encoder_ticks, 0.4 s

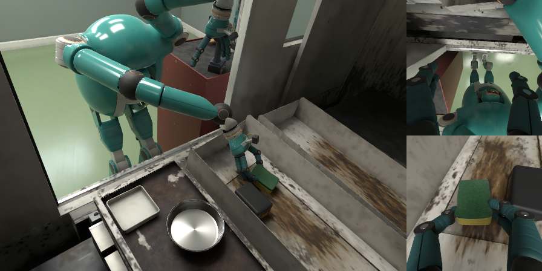R joints 118 15 -94 38 -107 42 -42, 778 97 911, 70 21 -68, 28 -96 -1, 51, tips 0 -35 146, 12 33 147, -12 34 147. L joints 169 -15 122 80 57 115 -120, 454 115 1181, -11 0 -99, 0 -100 0, 126, tips 0 75 145, 12 -74 147, -12 -74 147. Torso joints 404. Camera 1091 -496 1567, -54 54 -64, 63 77 12
3391,2215,984,2485,836,2528,1570,51,0,-35,146,12,33,147,-12,34,147,3973,1882,3437,2958,2692,3355,687,126,0,75,145,12,-74,147,-12,-74,147,404

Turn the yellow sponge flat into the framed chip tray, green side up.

3380,2190,1007,2430,886,2554,1496,36,0,-32,146,12,31,147,-12,31,147,3973,1882,3437,2957,2692,3355,687,126,0,75,145,12,-74,147,-12,-74,147,404
